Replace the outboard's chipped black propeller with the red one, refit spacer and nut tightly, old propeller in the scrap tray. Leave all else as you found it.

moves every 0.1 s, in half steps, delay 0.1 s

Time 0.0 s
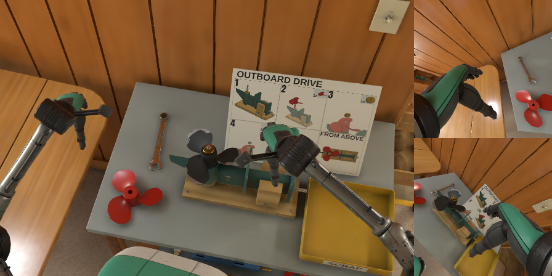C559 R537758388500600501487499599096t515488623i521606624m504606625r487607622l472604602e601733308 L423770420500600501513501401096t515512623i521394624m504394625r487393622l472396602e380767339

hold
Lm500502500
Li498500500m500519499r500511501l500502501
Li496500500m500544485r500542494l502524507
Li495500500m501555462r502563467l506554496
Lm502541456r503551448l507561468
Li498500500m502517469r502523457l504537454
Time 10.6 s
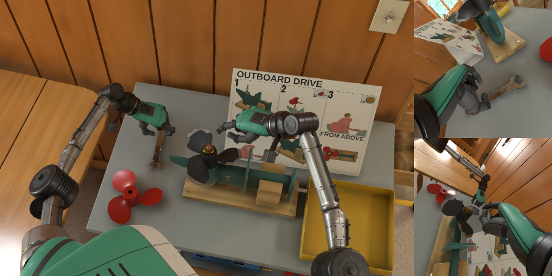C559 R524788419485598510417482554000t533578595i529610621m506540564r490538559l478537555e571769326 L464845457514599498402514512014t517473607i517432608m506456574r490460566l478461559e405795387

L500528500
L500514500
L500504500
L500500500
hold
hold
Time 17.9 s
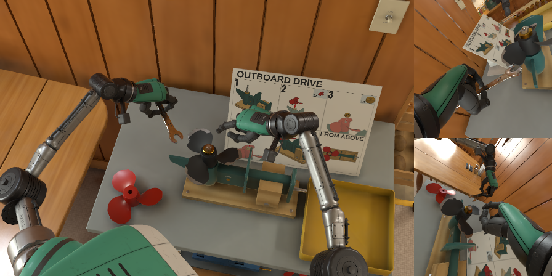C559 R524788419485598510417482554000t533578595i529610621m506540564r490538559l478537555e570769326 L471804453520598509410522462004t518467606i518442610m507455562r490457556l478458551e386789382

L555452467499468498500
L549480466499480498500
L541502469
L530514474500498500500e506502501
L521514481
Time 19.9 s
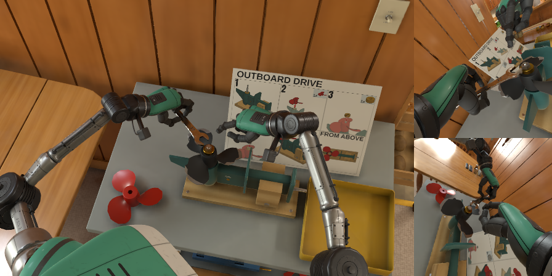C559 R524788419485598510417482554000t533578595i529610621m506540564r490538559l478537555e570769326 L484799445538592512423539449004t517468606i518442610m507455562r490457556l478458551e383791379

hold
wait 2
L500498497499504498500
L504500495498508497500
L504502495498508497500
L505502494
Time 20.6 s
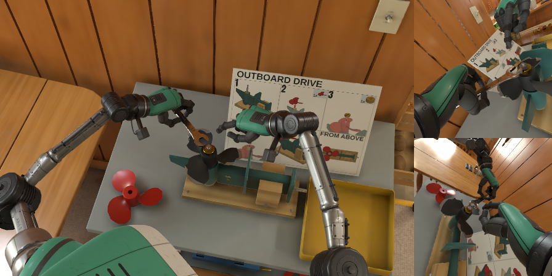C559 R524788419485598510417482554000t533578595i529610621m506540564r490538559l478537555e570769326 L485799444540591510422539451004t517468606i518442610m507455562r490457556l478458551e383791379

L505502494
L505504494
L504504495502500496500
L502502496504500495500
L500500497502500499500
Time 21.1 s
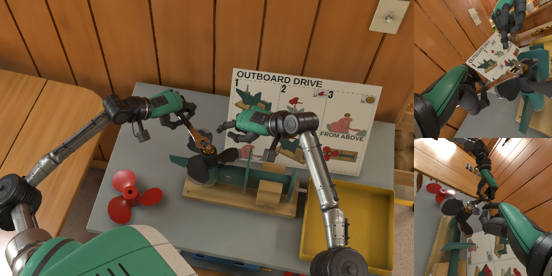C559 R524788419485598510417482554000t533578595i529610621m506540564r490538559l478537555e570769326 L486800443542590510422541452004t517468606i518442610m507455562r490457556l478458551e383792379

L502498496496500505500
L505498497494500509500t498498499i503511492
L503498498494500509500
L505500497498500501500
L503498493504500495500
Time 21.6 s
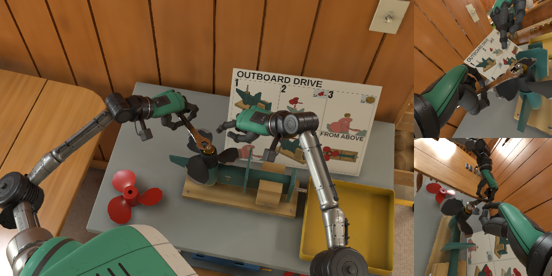C559 R524788419485598510417482554000t533578595i529610621m506540564r490538559l478537555e570769326 L486801442537592508421536451003t517468607i521445608m507455562r490457556l478458551e384792380

L500498493504498495500t502494497i499504500
L501500494502496499500
L505500497500498500500t502497501i499497505m500502512r501503510l501503508
Lt500496502i499497503
L500500500t500496501r500502508
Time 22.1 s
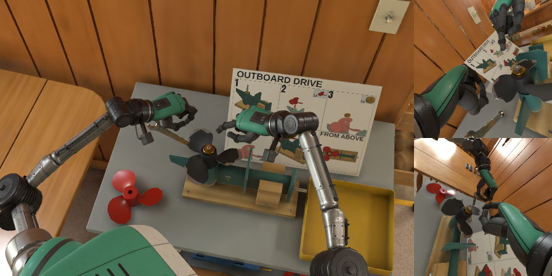C559 R524788419485598510417482554000t533578595i529610621m506540564r490538559l478537555e570769326 L487800441540591510422539451000t517464606i520451606m507457569r490459561l479460555e383792379

Lt500495500
L500498500t501499499i500501500
Lt501498499i501503499m500499499r500500499l500499499
Lt501498498m500500497r500500497l500499498
Lt501498499i500501500r500500498
L499500498t501504506i498492509r500500498
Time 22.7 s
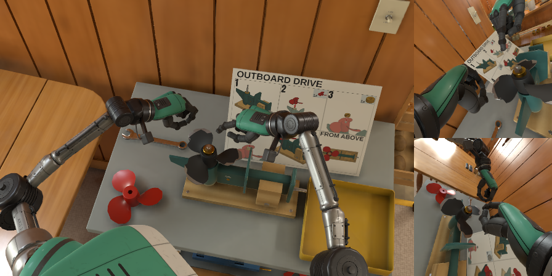C559 R524788419485598510417482554000t533578595i529610621m506540564r490538559l478537555e570769326 L488800441540591510422539451000t517461606i520450608m507457572r490460564l478460558e384792379

Lt500520516i495472518m500500501r501500500
Lt498540517i496458516m500500502r500500501l501501501
Lt499543510i498456506m500499503r500500502l500500501
Lt500531501l500500502
Lt499514498r500500502
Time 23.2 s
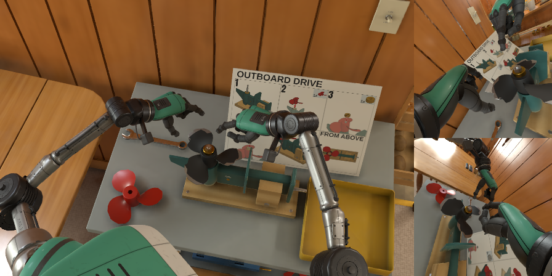C559 R524788419485598510417482554000t533578595i529610621m506540564r490538559l478537555e570769326 L487800441540591510422539451059t516503625i515402626m507457574r490460565l479461558e383792379

Lt498505499i500496499r500500501
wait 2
Lt500501500
L495500503497496500500t500491501i500504501
L483500517492490499500t500486502i500510502
L467500530486482498500t500487501i500511501
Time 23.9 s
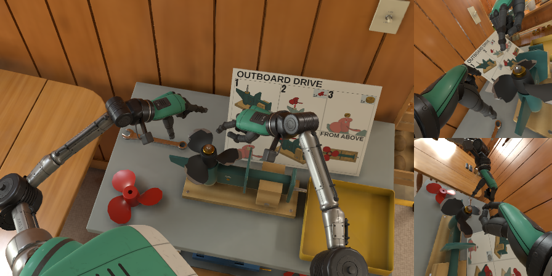C559 R524788419485598510417482554000t533578595i529610621m506540564r490538559l478537555e570769326 L487800441540591510423539450070t515511623i515395624m507456574r490460566l478461559e383792379

L457500543482474498500t500491500i500513500
L450504547479468498500i500512500
L450506547478468496500t500497498i500512500
L453516545478468496500t500492500i500513500
L464534540479468498500t500487500i500510500
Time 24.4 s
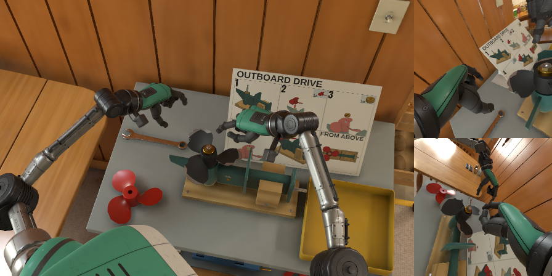C559 R524788419485598510417482554000t533578595i529610621m506540564r490538559l478537555e570769326 L476801451541591503438531428045t515496624i515416625m507456574r490460566l478461559e381791379

L480552527479468498500t500488500i500505500
L497562510479468498500t500499500i500502500
L507566500478468496500t500497500i500508499m500500498r500500499l500500499
L514568495478470496500t500499500i500501500m499500500r499500500l501500500
L515568494479470498500t500496500r499500500
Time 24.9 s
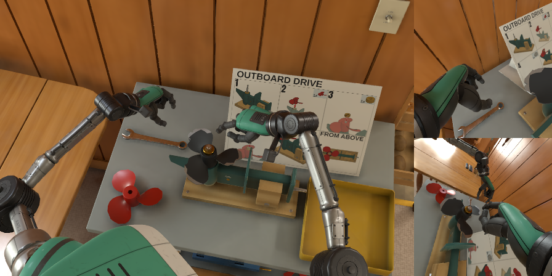C559 R524788419485598510417482554000t533578595i529610621m506540564r490538559l478537555e570769326 L473816457544590496464514408027t515484624i515429625m507456573r490460566l478461559e383795378

L515570494482474498500m500500501r500500501
L517572493486480498500t500498500e516522499
L517576493e514522495
L515572494498496501500e514522495
L514566495
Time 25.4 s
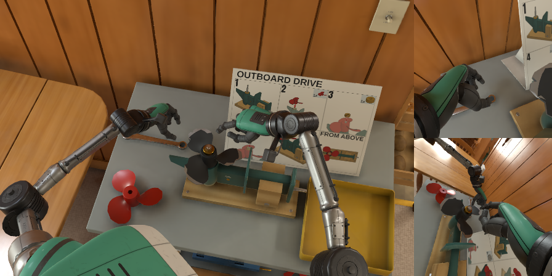C559 R524788419485598510417482554000t533578595i529610621m506540564r490538559l478537555e570769326 L477833455547588493480503402025t515481624i515426625m506456574r490460566l479461559e386800377

L512554496
L509540499
L506526498
L502512499
hold
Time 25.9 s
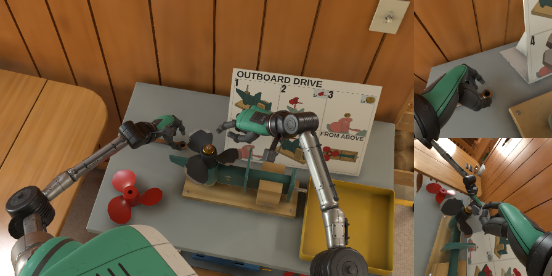C559 R524788419485598510417482554000t533578595i529610621m506540564r490538559l478537555e570769326 L479846455546588493481502402025t515481624i515426625m506456574r490460566l479461559e389804376

hold
L499506498
L499516498
L499522498
L500520497
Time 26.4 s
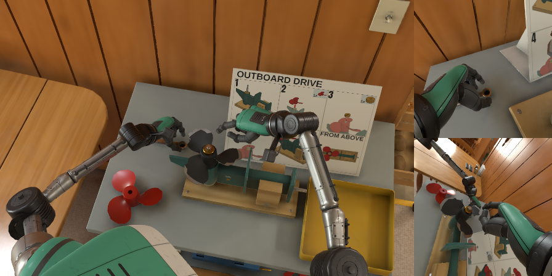C559 R524788419485598510417482554000t533578595i529610621m506540564r490538559l478537555e570769326 L479848455546588493481502402025t515481624i515426625m506456574r490460566l479461559e389805376

L502516499
L500510500
hold
hold
L500500500
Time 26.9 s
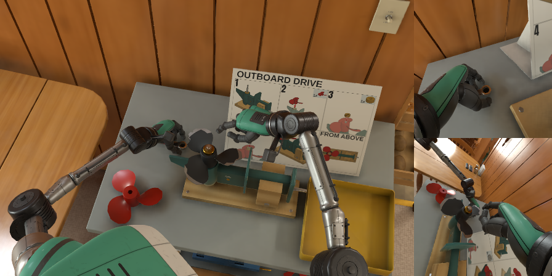C559 R524788419485598510417482554000t533578595i529610621m506540564r490538559l478537555e570769326 L479852454546588493481503402025t515481624i515426625m506456574r490460566l479461559e390806375

hold
hold
hold
L499500498
hold
L500502500
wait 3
Lt500495500i500505500
hold
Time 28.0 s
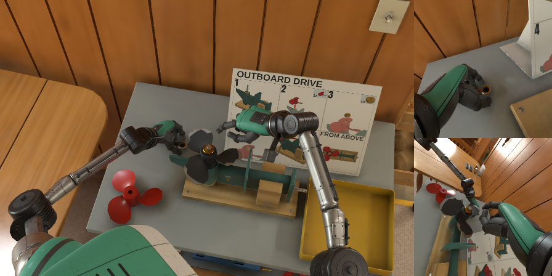C559 R524788419485598510417482554000t533578595i529610621m506540564r490538559l478537555e570769326 L479852454546588493481502402025t515481624i515426625m506456574r490460566l479461559e390806375

Lt500495500i500505500
Lt500495500i500505500
Lt500496500i500505500
Lt500495500i500505500
Lt500495500i500505500
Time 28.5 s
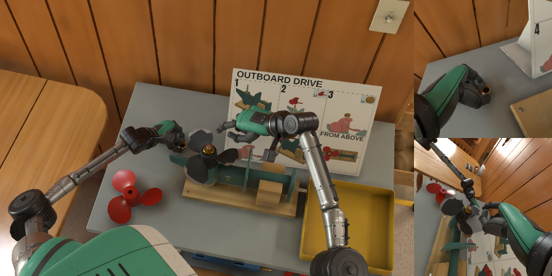C559 R524788419485598510417482554000t533578595i529610621m506540564r490538559l478537555e570769326 L479852454546588493481502402014t516474625i516434626m506456574r490460566l479461559e390806375

Lt500495500i500503500
Lt499496499i500504499r500500499
Lt500491497i501509497m500500498r500500497l500500498
Lt501486495i502515495m500500497
Lm500500497r500500497l500500497
Lt501485496i502514496m500500497r500500497
Lm500500497r500500497l501499498
Lm500500497r500500497l501499498
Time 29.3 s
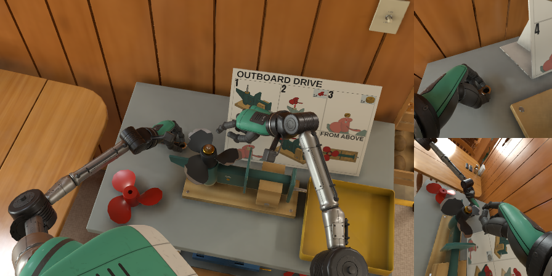C559 R524788419485598510417482554000t533578595i529610621m506540564r490538559l478537555e570769326 L479852454546588493481503402010t515471624i515437625m507456570r490460562l479460556e390806375

Lt501490498i502510497m500500497r500500497l500499498
Lt500494498i501507498m500500497l500500498
L499496498m500500497r500499498l500500498
L499492498l500499498
L500488500l500499499
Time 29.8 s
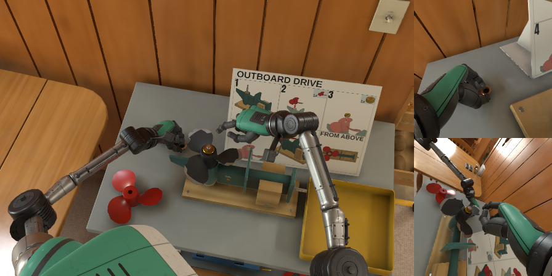C559 R524788419485598510417482554000t533578595i529610621m506540564r490538559l478537555e570769326 L479852454546588493481503402011t515472624i515437625m507456566r490459558l479459553e390806375

L500482500
L500480500
L500478500
L500482500t501491498i501508498r499499499
Lt501489498i501509498m500500499
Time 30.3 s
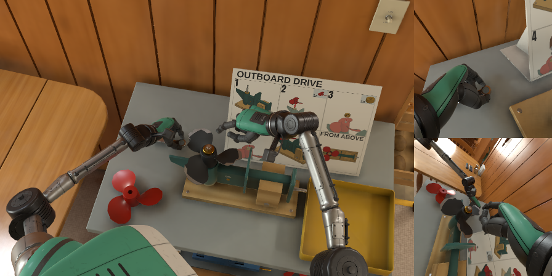C559 R524788419485598510417482554000t533578595i529610621m506540564r490538559l478537555e570769326 L479847454546588493481503402011t515472624i515437625m507456565r490459558l478459552e389805375

Lt502488497i502511497m500499498l500500499
Lt501487497i502513496r500499499
Lt501486496i502514495
Li502515495r500499499
hold
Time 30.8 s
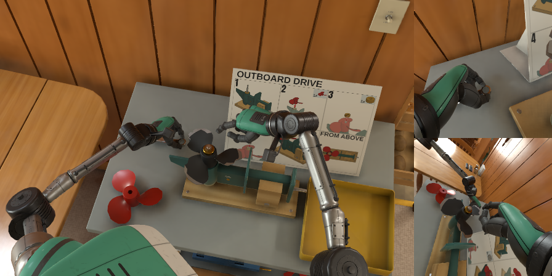C559 R524788419485598510417482554000t533578595i529610621m506540564r490538559l478537555e570769326 L479847454546588493481503402010t515471624i515437625m507455563r490458557l478459551e389805375

L499500498
Li502514496
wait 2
L500482500498500501500
L500462500500500503500
L500444500502500506500
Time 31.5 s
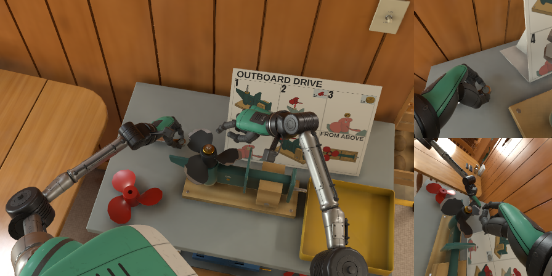C559 R524788419485598510417482554000t533578595i529610621m506540564r490538559l478537555e570769326 L479845454546589493481502402010t515471624i515437625m507455563r490457556l478459551e389805376

L500436500501500509500
L500430500502500513500
L500426500502500513500
L500426500503500515500
L500428500503500515500
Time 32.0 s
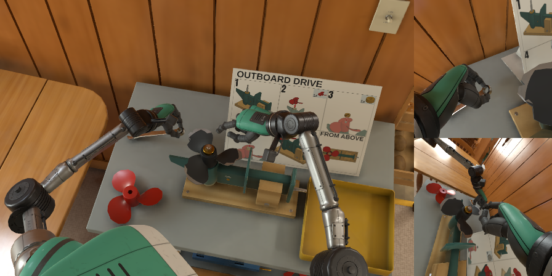C559 R524788419485598510417482554000t533578595i529610621m506540564r490538559l478537555e570769326 L479828454538592494481502402010t515471624i515437625m507455563r490457556l478459551e390799379

L500434497503500515500
L499440498503502515500e514470520
L496444498503504515500e513468518
L494448499502508513500
L493456497501514512500
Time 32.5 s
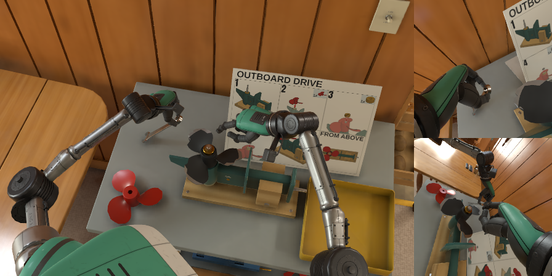C559 R524788419485598510417482554000t533578595i529610621m506540564r490538559l478537555e570769326 L478813454525597497479502402010t515471624i515437625m507455563r490457556l478459551e393792384

L490464497502518510500
L488468496502522510500
L487474495504528509500t501492498i501507498
L486478490504532509500
L486484488503530508500t499505503i499495503m499502511r500503510l501502508
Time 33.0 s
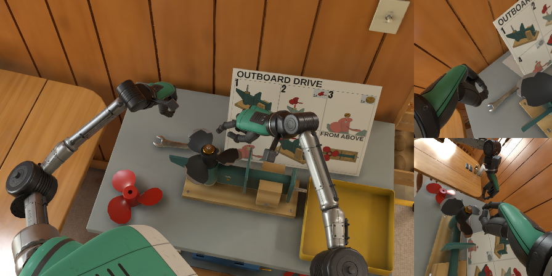C559 R524788419485598510417482554000t533578595i529610621m506540564r490538559l478537555e570769326 L475805453515599496460502408000t516460621i517448623m507455563r490457556l478459551e393788386

Lt499504503i499496503
Lt499501502i499498502
Lt500497501i500503501
L500500500500500500500i501505499
Lt500505502i499493502
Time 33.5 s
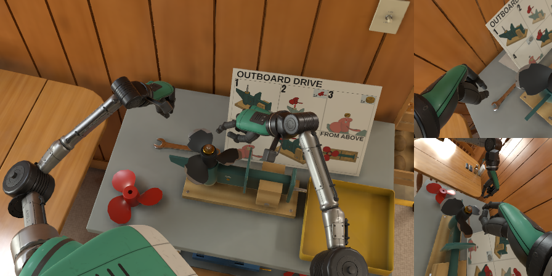C559 R524788419485598510417482554000t533578595i529610621m506540564r490538559l478537555e570769326 L473803452512599495451502413000t515462624i516445626m506457574r490460566l479461559e392787385

Lt499524503i498474503
Lt500536502i497460501
Lt502534499i499461496
Lt501530495i501476496
Li501486497
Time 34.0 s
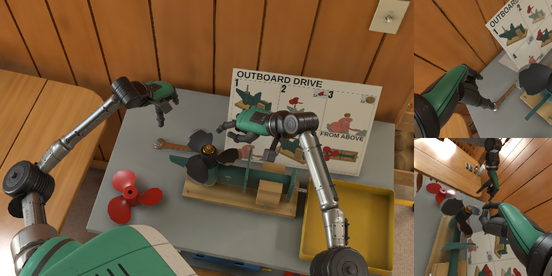C559 R524788419485598510417482554000t533578595i529610621m506540564r490538559l478537555e570769326 L473803452512599495451502413052t516498627i514406627m506457574r490460566l479461559e392787385

Li501491497
hold
Li500497499
L500502500t500492501i500508501
L496516501500498497500t500486502i500515502
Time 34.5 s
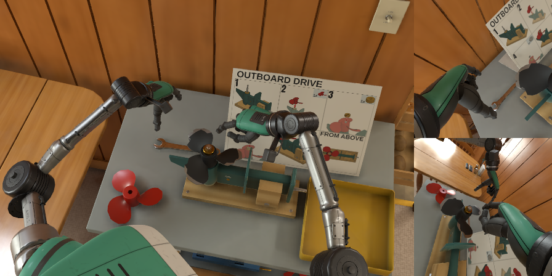C559 R524788419485598510417482554000t533578595i529610621m506540564r490538559l478537555e570769326 L473803452512599495451502413071t515512623i515395624m506457574r490460566l479461559e392787385

L492534503499496496500t500485499i500517496
L487552506499494496500t500487493i500513490
L486562508498492494500t500488486i501512483
L485566506500492493500t500490485i501510487
L486568505500492493500t501490489i501510493
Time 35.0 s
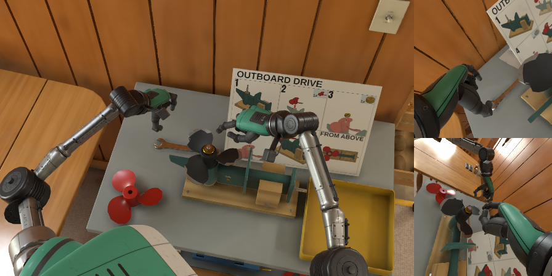C559 R524788419485598510417482554000t533578595i529610621m506540564r490538559l478537555e570769326 L471815453516599495455503411035t516489614i516421611m506457574r490460566l479461559e388790383

L489568505500492493500t501488494i501510498
L493568505499492491500t501490498i500505500
L495568503500492493500t500496499i500504500
L498570501498492494500i500502500
L504570499t500501500
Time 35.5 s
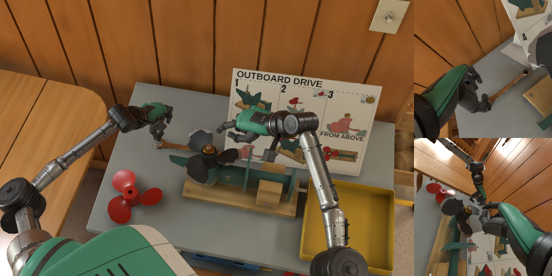C559 R524788419485598510417482554000t533578595i529610621m506540564r490538559l478537555e570769326 L469832455523597496462505408017t517476606i517431608m506457574r490460566l479461559e385796378

L508566497500498497500t501498500
L508558497t500499500i500503500r500499499
L506550498t500497499i501505498m500500498r500499498l500500498e505510497
L504538499t500499500i500501500m500499500r500499500l500501500
L503524498i500498500r500500501l500500501
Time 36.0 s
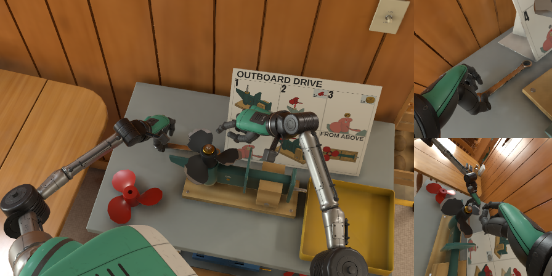C559 R524788419485598510417482554000t533578595i529610621m506540564r490538559l478537555e570769326 L470848455524597496463505407013t517474606i518435607m506457573r490459565l479461558e387801376

L502514499m500500502
L500504500
hold
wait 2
L500510500500496500500
L503522500500492500500
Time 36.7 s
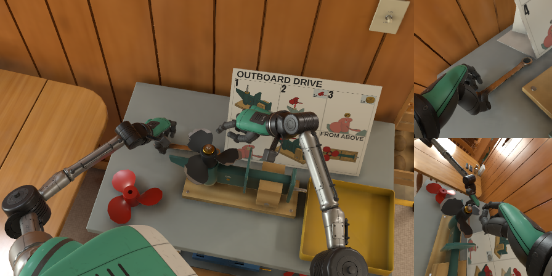C559 R524788419485598510417482554000t533578595i529610621m506540564r490538559l478537555e570769326 L471850454524597496463505407015t517474606i517432607m506457575r490460566l478461560e387802376

L503524500
L502518499500496500500
L499512498
L497510500
L489504508501502502500
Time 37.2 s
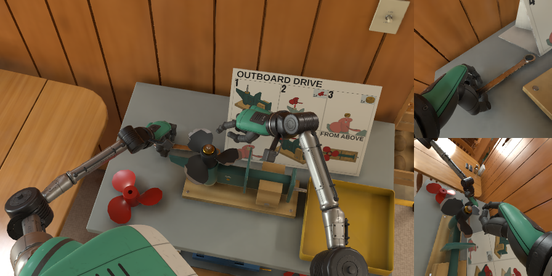C559 R524788419485598510417482554000t533578595i529610621m506540564r490538559l478537555e570769326 L471855454525597497467505406015t517474606i517432607m506457575r490460566l478461560e388804375

L476502514
L461498525502504503500
L452498529502504506500
L449498531502504506500
L449498531502504506500
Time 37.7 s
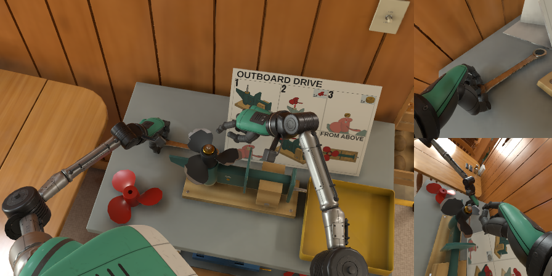C559 R524788419485598510417482554000t533578595i529610621m506540564r490538559l478537555e570769326 L464856459522598497465505407015t517474606i517432607m506457575r490460566l478461560e387803375

L449498531503506505500t500499500
L449498531503506505500
L450500530502504506500
L455500527501502504500
L465500520502502503500
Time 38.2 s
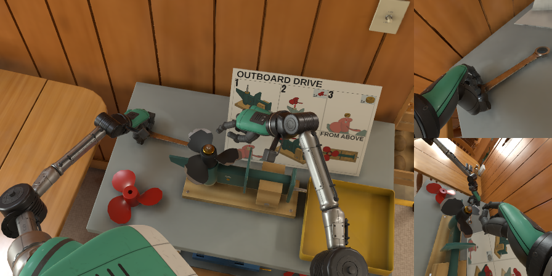C559 R524788419485598510417482554000t533578595i529610621m506540564r490538559l478537555e570769326 L451856467517599498461505408015t517474606i517432607m506457575r490460566l478461560e385800376

L476498514502502503500i499501500
L501498502506502505500
L528498488510500508500
L547500477514498510500
L552498476515498511500
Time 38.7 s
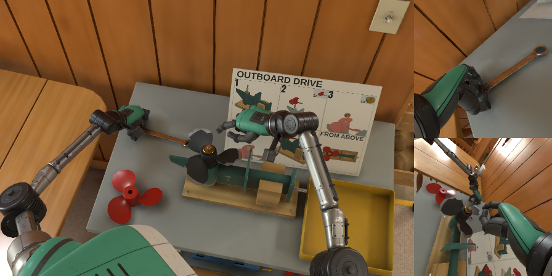C559 R524788419485598510417482554000t533578595i529610621m506540564r490538559l478537555e570769326 L448856469512599502459507409014t517473606i517432608m506457575r490460566l478461560e385800376

L544498479514498510500e506506501
L533498484510500508500
L519498492507500503500
hold
L502500499
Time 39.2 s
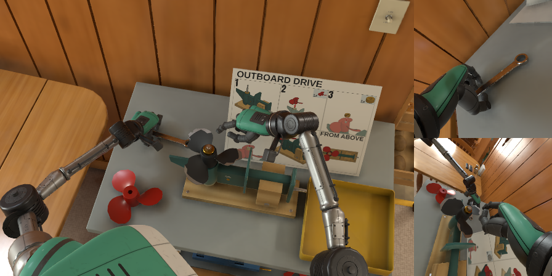C559 R524788419485598510417482554000t533578595i529610621m506540564r490538559l478537555e570769326 L457855465505599513459514410014t517473606i517433608m506457575r490460566l478461560e386801376

hold
hold
hold
L510502500497492492500
L519504499494486487500
L519504499494486487500
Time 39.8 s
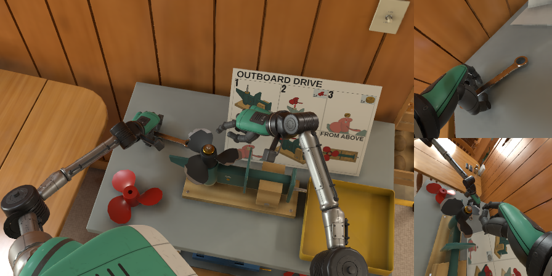C559 R524788419485598510417482554000t533578595i529610621m506540564r490538559l478537555e570769326 L459856465509599512463514408014t517473606i517433608m506457575r490460566l478461560e386802376

L513502501497492492500
L509500499
hold
L502500499t500501500
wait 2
L500502500
